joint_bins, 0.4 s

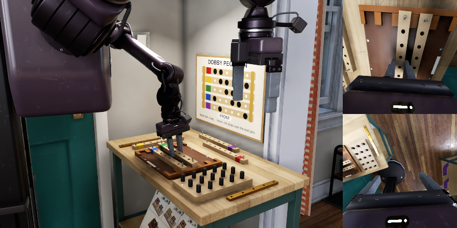R joints -41 134 58 123 -77 30 161, 399 -193 1131, 0 0 -100, 0 -100 0, 110. L joints 87 64 -119 117 -58 -23 -118, 389 282 854, 14 5 -99, -96 -24 -14, 23. Torso joints 789. Base. Camera 69 -727 1252, 28 93 -24, 96 -29 -1

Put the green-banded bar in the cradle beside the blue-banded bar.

128 128 128 128 128 128 128 255 127 131 127 129 130 128 125 31 128 128 128 128
